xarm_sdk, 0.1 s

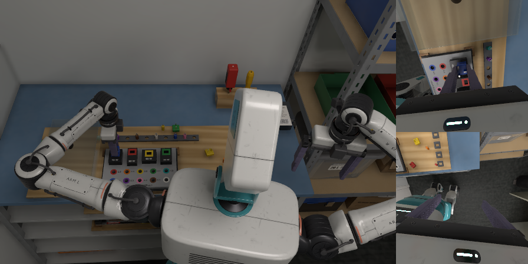R 239 -240 1213, 0 0 -100, 0 -100 0, 128. L 368 442 945, 0 0 -100, 97 23 0, 29. Base. Camera -352 70 2030, 62 5 -78, 16 -98 7
right.set_servo_cartesian([239.5, -239.6, 1212.9, -179.9, 0.0, 0.0])
right.set_gripper_position(850)
left.set_servo_cartesian([367.5, 441.8, 945.4, 179.9, 0.1, 103.2])
left.set_gripper_position(190)
base.move(0.0, 0.0, 0.0)

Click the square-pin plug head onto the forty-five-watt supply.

right.set_servo_cartesian([239.6, -239.8, 1212.8, -179.9, 0.0, 0.0])
left.set_servo_cartesian([367.0, 443.4, 944.8, 179.9, -0.1, 103.2])
left.set_gripper_position(0)
base.move(-0.1, 0.0, 0.0)
